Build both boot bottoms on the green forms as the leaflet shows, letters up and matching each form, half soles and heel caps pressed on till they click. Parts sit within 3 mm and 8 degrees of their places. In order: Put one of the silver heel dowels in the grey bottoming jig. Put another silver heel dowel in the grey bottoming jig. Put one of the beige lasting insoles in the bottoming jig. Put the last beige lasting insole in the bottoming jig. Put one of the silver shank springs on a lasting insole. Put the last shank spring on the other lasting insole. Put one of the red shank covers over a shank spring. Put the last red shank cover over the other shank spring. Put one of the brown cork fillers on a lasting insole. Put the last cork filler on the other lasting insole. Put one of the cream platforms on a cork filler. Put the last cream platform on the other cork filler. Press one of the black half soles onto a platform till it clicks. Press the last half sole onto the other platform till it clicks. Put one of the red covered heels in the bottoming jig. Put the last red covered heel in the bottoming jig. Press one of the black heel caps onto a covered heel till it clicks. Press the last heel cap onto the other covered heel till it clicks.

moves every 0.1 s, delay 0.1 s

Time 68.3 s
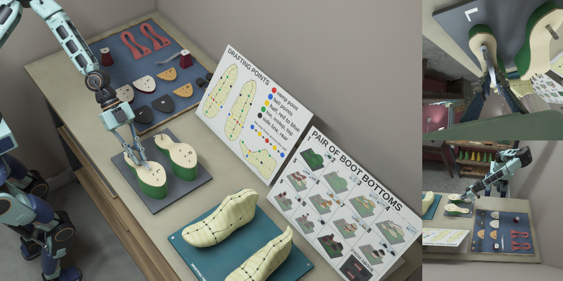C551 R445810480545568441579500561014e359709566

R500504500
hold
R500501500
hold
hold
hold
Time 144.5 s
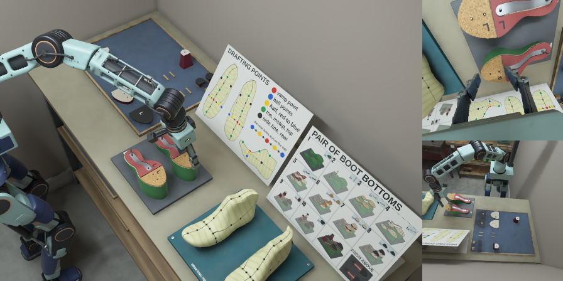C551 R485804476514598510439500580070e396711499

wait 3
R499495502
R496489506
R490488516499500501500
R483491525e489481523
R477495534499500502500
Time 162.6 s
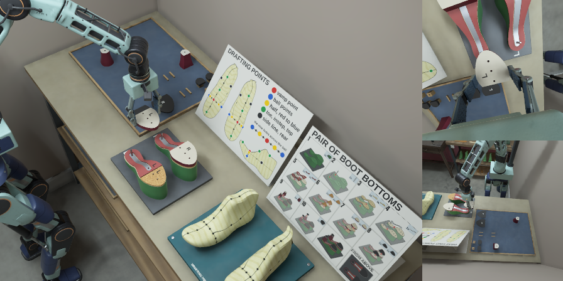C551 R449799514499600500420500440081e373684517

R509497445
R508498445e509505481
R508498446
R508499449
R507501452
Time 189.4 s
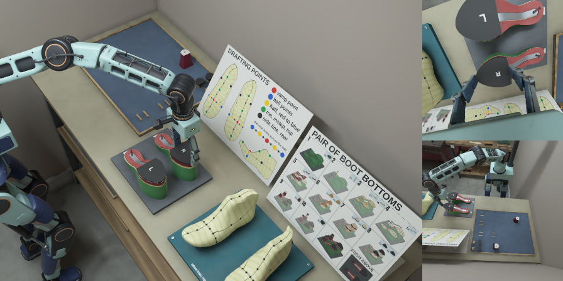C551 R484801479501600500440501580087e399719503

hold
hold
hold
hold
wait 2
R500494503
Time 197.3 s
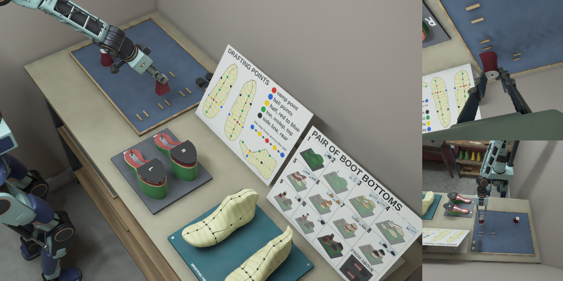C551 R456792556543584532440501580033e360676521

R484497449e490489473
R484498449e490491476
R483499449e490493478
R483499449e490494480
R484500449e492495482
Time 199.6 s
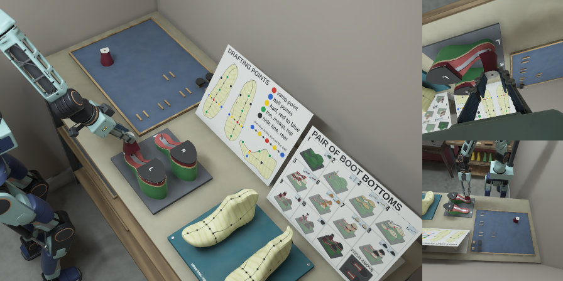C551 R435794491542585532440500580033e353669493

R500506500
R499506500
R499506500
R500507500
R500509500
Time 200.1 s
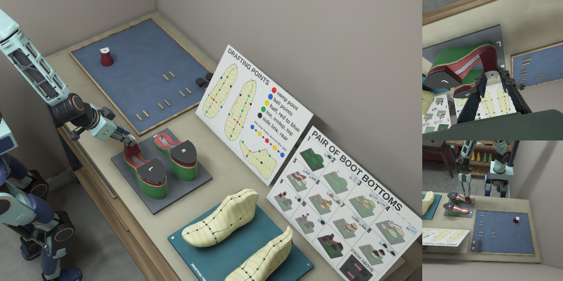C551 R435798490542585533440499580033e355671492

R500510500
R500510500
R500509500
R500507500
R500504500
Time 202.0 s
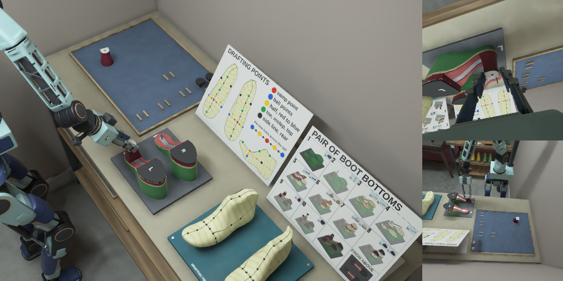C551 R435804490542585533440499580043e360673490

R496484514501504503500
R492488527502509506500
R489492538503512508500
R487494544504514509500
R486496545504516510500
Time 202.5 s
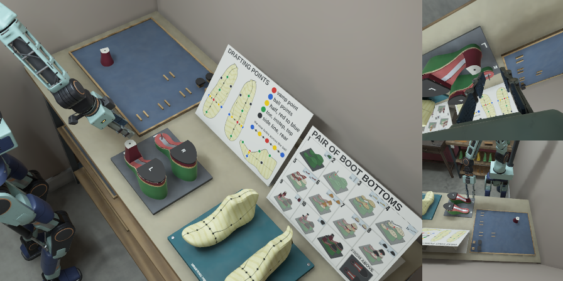C551 R432797503539587530452492587043e351668497

R486498546503516510515
R486499546503516510500
R486499546503517510500
R486499546503517509500
R486499547503517509491
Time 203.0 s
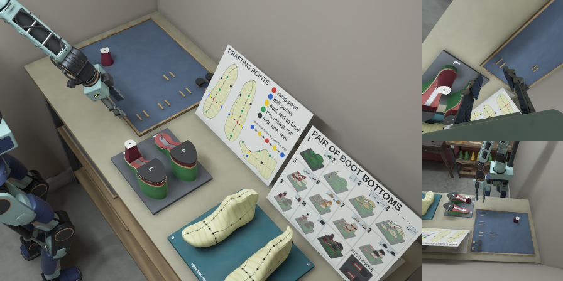C551 R424796528531592523483481597058e344666508

R486500546502517509500
R486501546502517509500
R485501547502518508500e492506531
R485501547501518508500
R485501547501517508500
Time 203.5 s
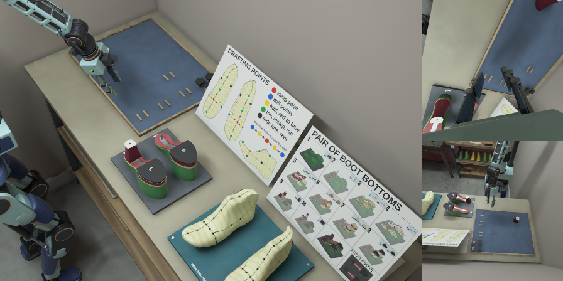C551 R416796553524596517518478596049e339667522

R486501547501518508500
R486502545500518507500
R486503546500518507500
R486503546500517507500
R486503547500518507500
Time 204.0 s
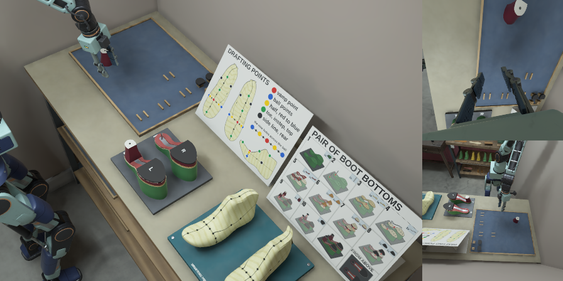C551 R409797578515598511551483584049e335673540

R486504547499518506500
R486505547499518506500
R487505546499518505500e493525533
R487506544498517505500
R487507543498516505500
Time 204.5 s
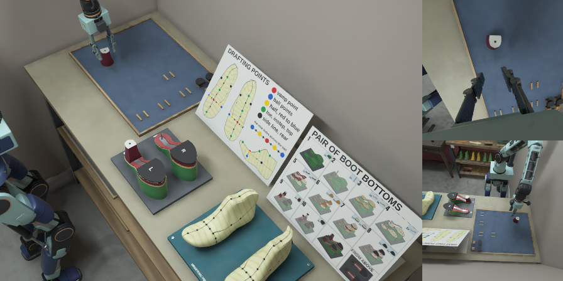C551 R401799603507600504577492563049e331685558

R489508539499515504500
R491509530499512503500
R492509523499509502500
R496509515500506502500
R498508508500503501500
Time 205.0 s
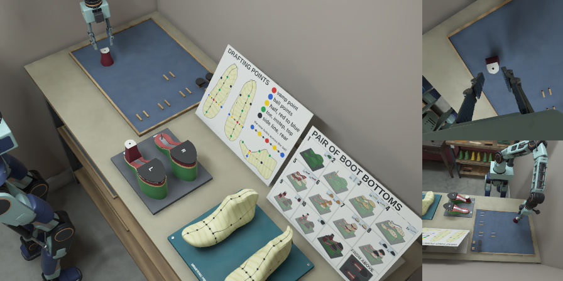C551 R396804620501600499590499544049e331698570

hold
R500501501
R500500500501500500500
hold
R500500500
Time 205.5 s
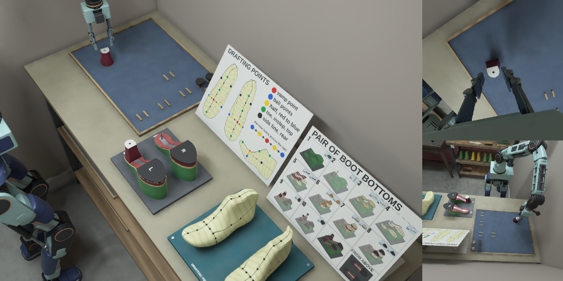C551 R395805622501600500591500542049e331701572

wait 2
R501504500
R501509500500499499500
R501511500
R500510500
R500511500
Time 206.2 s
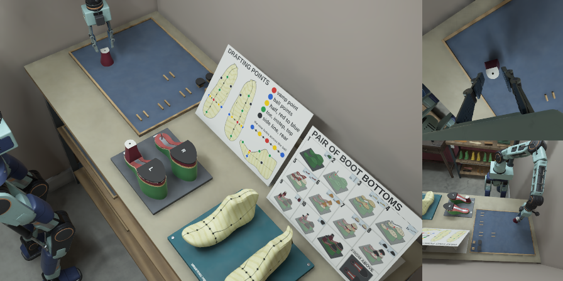C551 R396808622501600500590499543049e332702572

R500511500
R501509500
R501505500
R500502500
hold
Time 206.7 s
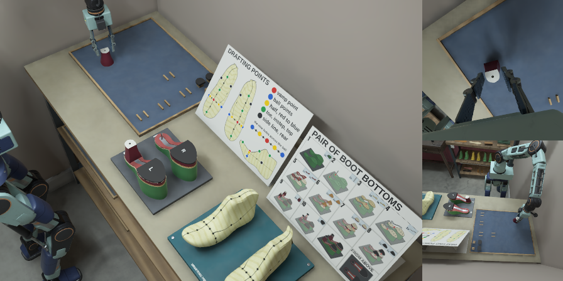C551 R396813622501600500590499543049e333704574

hold
R500500500500500500473
hold
hold
hold
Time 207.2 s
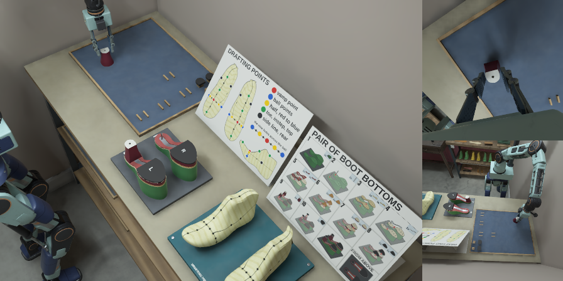C551 R396813622501600500590499543037e332704574

hold
hold
hold
hold
R500492499
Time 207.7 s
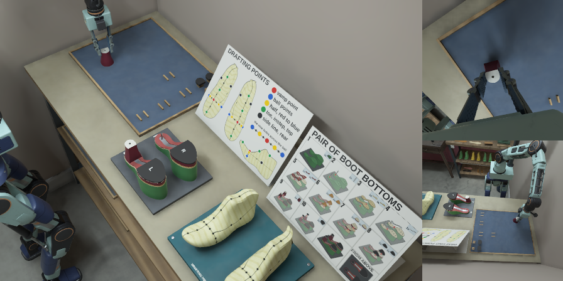C551 R396813622501600500590499543035e332704574

R501484498500498500500
R505479492500493500500
R509480485500487500500
R512483480500484500500
R512486479499482500500
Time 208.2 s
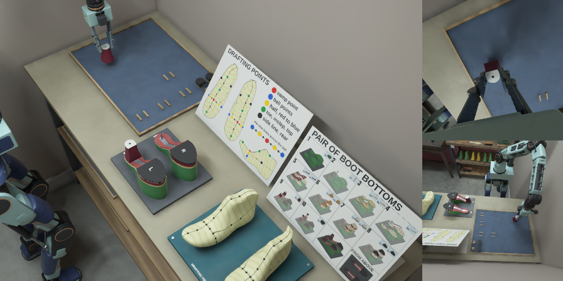C551 R398805617502600500584499555035e333699570

R512489479499481500500
R512492479500482501500
R513492478500482501500e508491489
R513493478499482500500
R512493479499482500500
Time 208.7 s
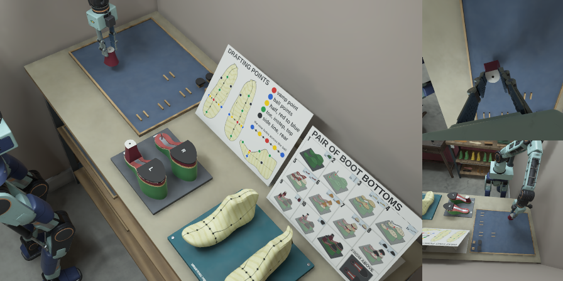C551 R405799605501600500560499580035e338692563

R512494478500482500500
R513495478500482500500
R513495478500482500500
R512495479500482500500
R513495479500482500500
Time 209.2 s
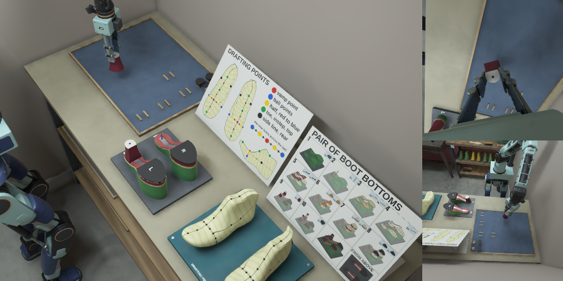C551 R412797594501600500530500596035e343687556

R513496478500482500500
R512497478499482500500
R512496479500482500500
R512496479500481500500
R513497478500482500500
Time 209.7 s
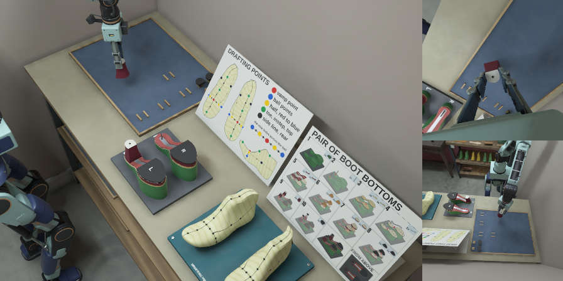C551 R419794582501600500495500600035e348684549

R513497478500482500500
R513496478500482500500
R512497479500482500500
R512498479499482500500
R513498479500481500500
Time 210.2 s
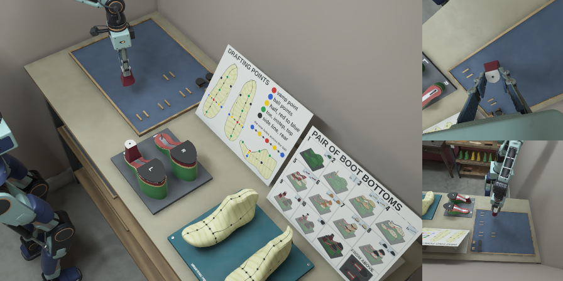C551 R426793570500600500461500592035e353682542

R513497479500482500500
R513497478500482500500
R512497479500482500500
R512498479500482500500
R512499478500482500500
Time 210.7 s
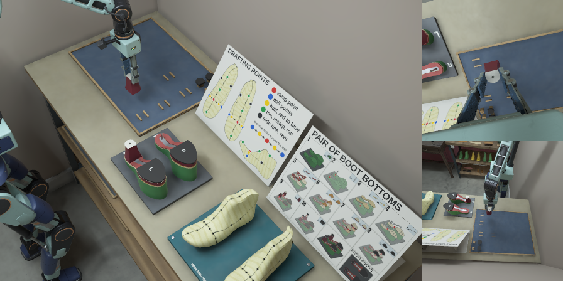C551 R433792559500600500432500573035e358681535

R512499478500482500500
R513498478500482500500
R513498479500482500500
R512499479500482500500
R512499478500482499500
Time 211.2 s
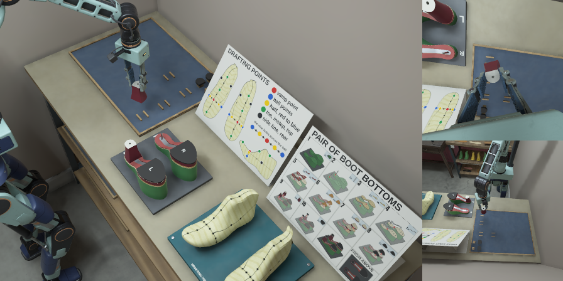C551 R440791547499600500411500546035e363681529

R513499478500482499500
R513499479500481500500
R513499479500481500500e509504491
R513499478500482500500e508504491
R512500478500482500500
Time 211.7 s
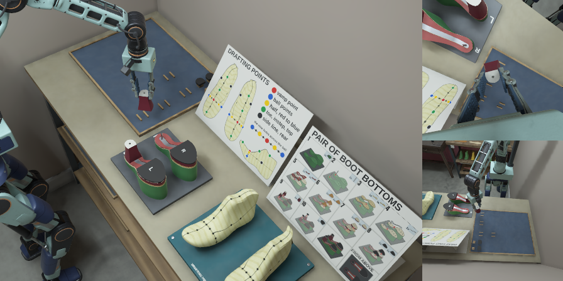C551 R447791535500600500401500513035e368682522

R512501478500482500500
R512500479500482500500
R512500479500482499500
R512501478500482499500
R513501478500482500500
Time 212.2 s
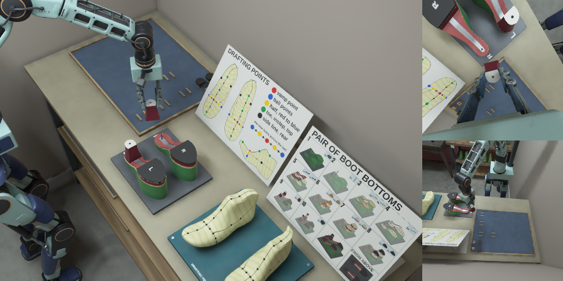C551 R453791524500600500402500479035e373684516

R513502479500482500500
R512502480500483500500
R507501488500489500500
hold
R500499500
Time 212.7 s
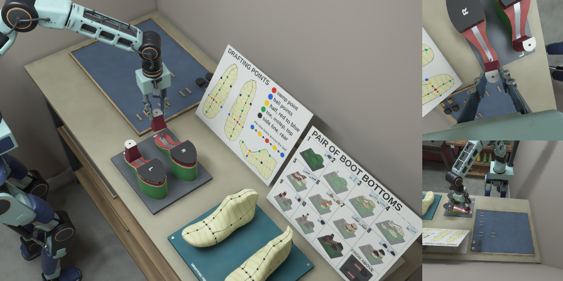C551 R459792514499600500412499453035e378688510

hold
R501500498500499500500
R505502492500493500500
R508504486500488500500
R507505487501489500500
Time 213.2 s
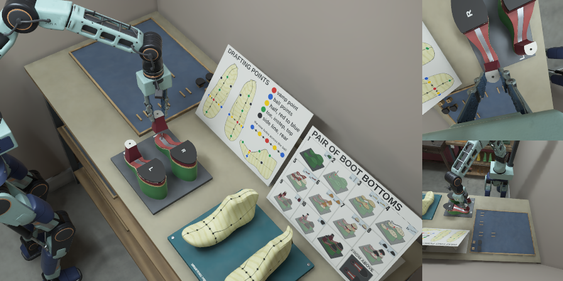C551 R460792512499600499415499447035e379688509

R505505491501493500500
R502503497
hold
R500500500499500500500
hold
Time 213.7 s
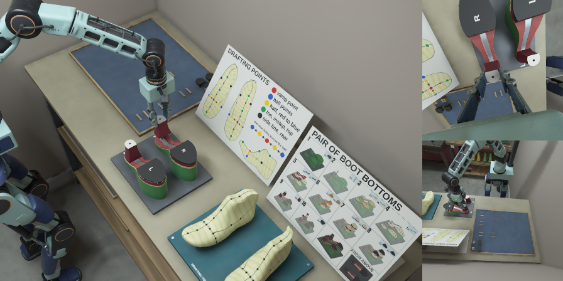C551 R462794509499600500420499440035e381690506

hold
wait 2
R499503500501500500500
R499506500502500501500
R499507500
R500506500
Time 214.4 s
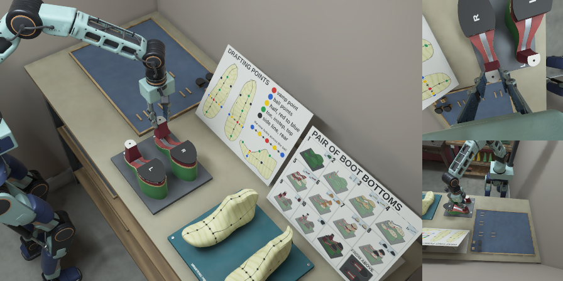C551 R462796509498600501420499440035e382691506

R500505500
R500506499
R500508499
R500509500
R500510500
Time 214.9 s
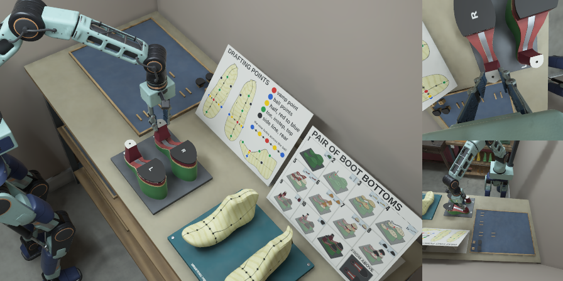C551 R462799509498600501420499440035e383692505

R500510500
R500509500
R500507500
R500504500
hold
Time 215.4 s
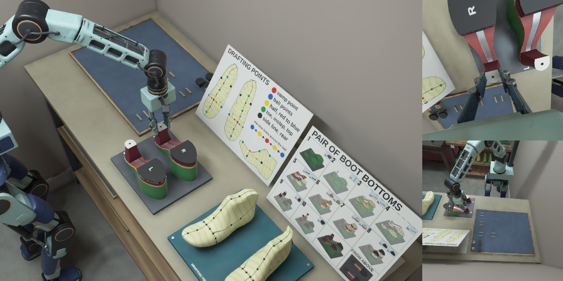C551 R462804509498600501420499440035e385694506

hold
hold
hold
R500502500500500500510
hold
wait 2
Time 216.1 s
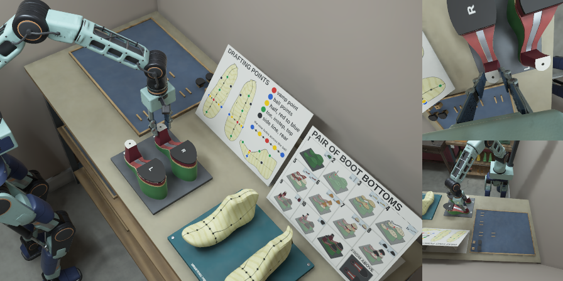C551 R462805509498600501420499440045e385694506

hold
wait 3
R500492500
R500485502
R502483512501504499500
R504487525502510498500
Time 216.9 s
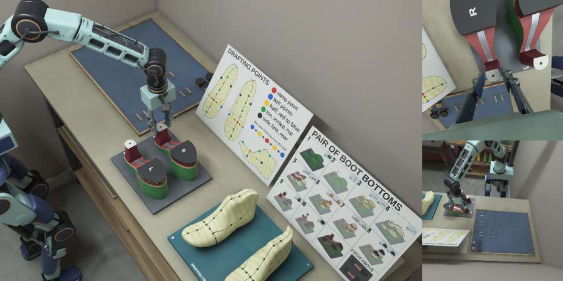C551 R462802509498600501420499440045e384693506

R506492535503514496500
R508495540504516496500
R509496540505517496500
R510498540505517496511e497500518
R510499539506517496500e497501519
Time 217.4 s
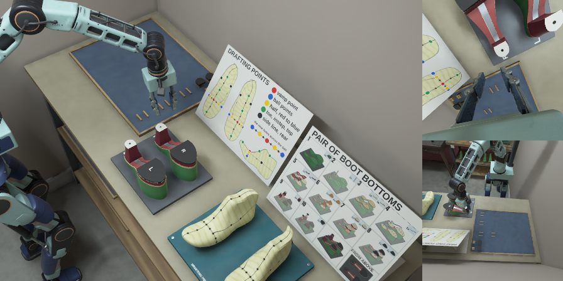C551 R465797527506600507408508462045e381692512

R511500538506517496500e498503517
R511501536506516496500
R512501535506516497491
R513501535507517497500
R514502534507517497500
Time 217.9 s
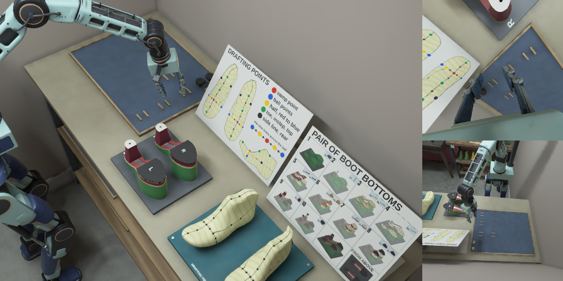C551 R471797547515598514402516494053e381694522

R515502532507516497500
R516502531508516497500
R516503531508516498500
R517504530508516498500
R518504529509516498500
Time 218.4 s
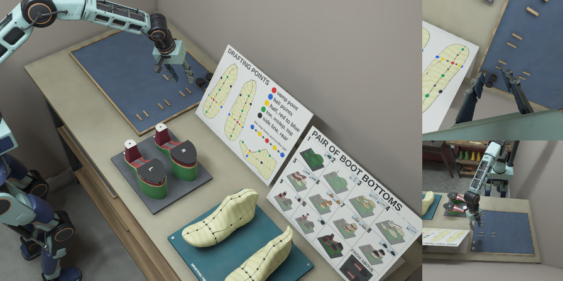C551 R479798565525595521406519527047e382699529

R518504528509516498500
R519506527509515498500
R520507526510515498500
R521508524510515499500
R521508523510515499500
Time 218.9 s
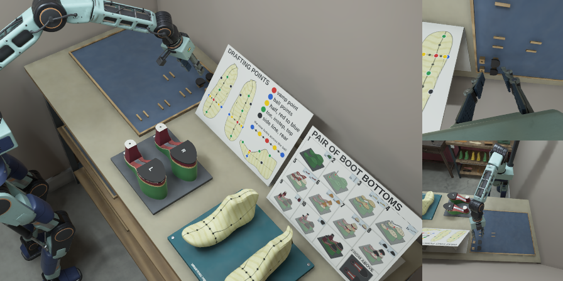C551 R489801580534590527418514556047e386709536

R522511522511515499500
R522513521511514499500
R518515516509511499500
R513516512507508500500
R508513507504505500500
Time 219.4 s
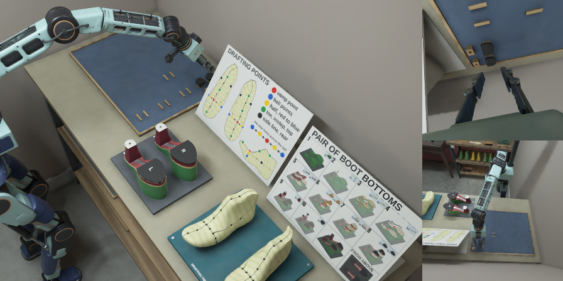C551 R500808592543584533436502577047e391723539

R505510502
R502505501
hold
hold
hold
hold
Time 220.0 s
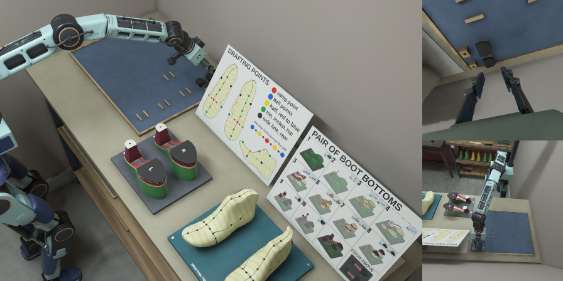C551 R502812594544583534439500580047e392729540

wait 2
R499505499500500499500
R499509499
R500511500
R500512500
R500512500
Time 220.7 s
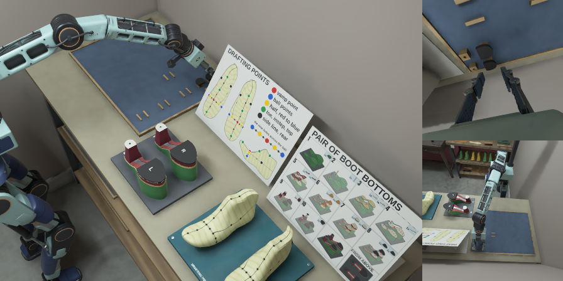C551 R502815593545583534439500579047e392730540

R500511499
R501508499
R501506499
R500503500
hold
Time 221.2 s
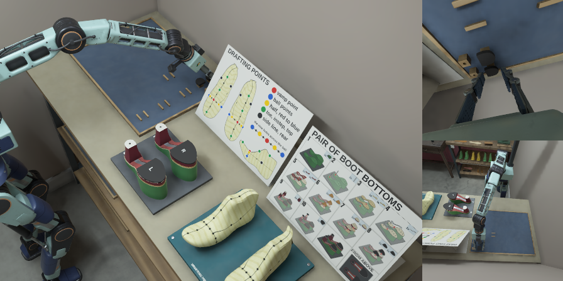C551 R502820593545583534439500580047e393733540

hold
R500500500500500500473
hold
hold
hold
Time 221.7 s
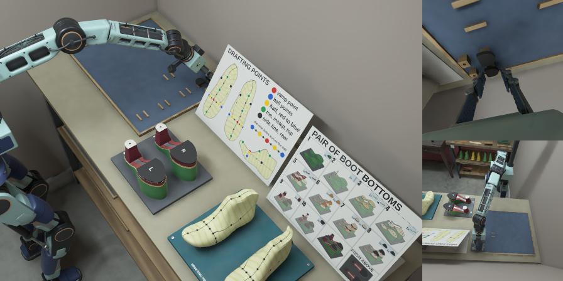C551 R502820593545583534439500579038e393733540

hold
hold
hold
hold
R500492500
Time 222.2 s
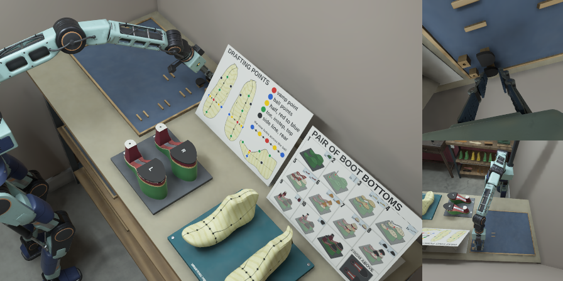C551 R502820593545583534439500579032e393733540

R499483499
R496475494
R492472488
R485471477e488456491
R478473467e484449485
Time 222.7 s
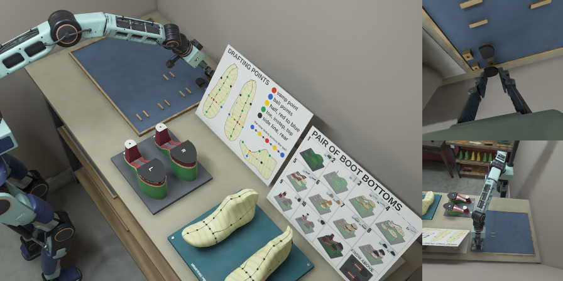C551 R500811591545582534439500580032e391723539

R473478460
R471482458
R470486456
R470487455
R470489454
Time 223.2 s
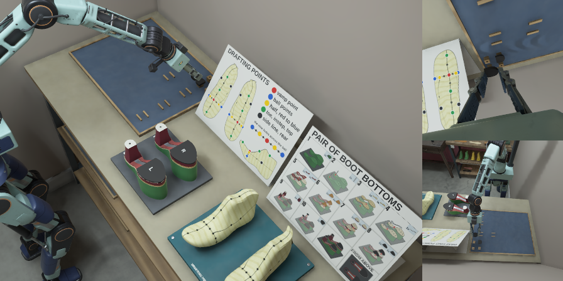C551 R487800570546582534440500580032e382697525

R471491454
R470492454
R470493454
R470494454
R470495454
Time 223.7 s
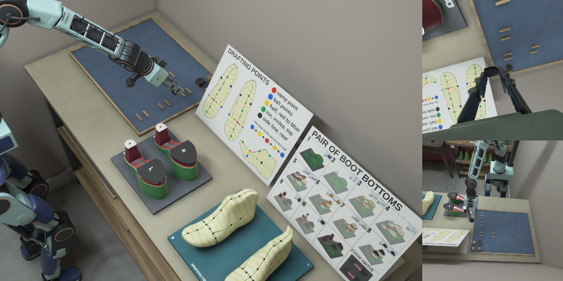C551 R470794545545582534440500580032e372681506

R470495454e478485473
R471496454e477487475
R471498453e477488476
R470499452e477489478
R471499455e479491481
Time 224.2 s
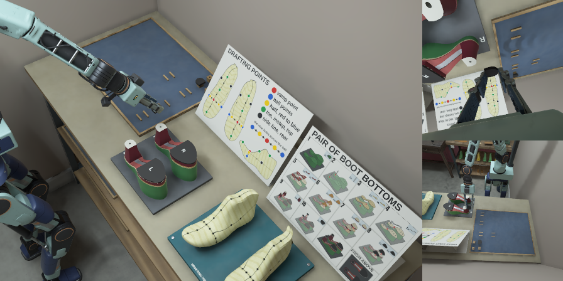C551 R454792520545583534440500580032e359673490

R472500456500500500500e480493485
R475502461
R478503466
R482504472
R486505478
